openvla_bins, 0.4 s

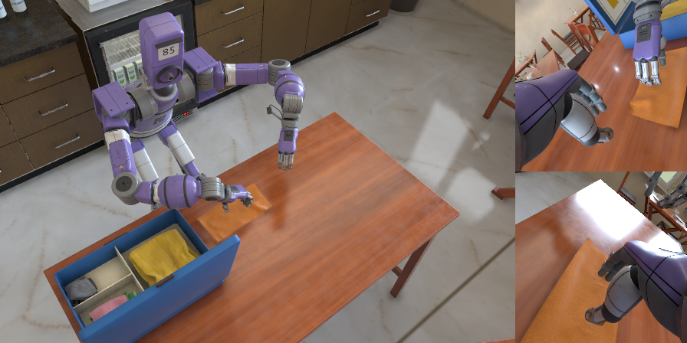R -85 126 1768, -2 63 77, 81 -44 39, 58, tips 15 10 124, 21 83 125, 4 83 125, -13 84 122. L 92 -36 1752, -4 71 70, 9 -70 71, 30, tips 15 -25 124, 21 -69 125, 4 -70 125, -13 -70 121. Base. Camera 1486, 3 -64 -77

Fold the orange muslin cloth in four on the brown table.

128 138 142 127 127 127 154 128 128 128 128 128 128 128 128 128 128 128 128 129 119 132 128 133 133 79 128 128 128 128 128 128 128 128 128 128 128 128 128 128 128
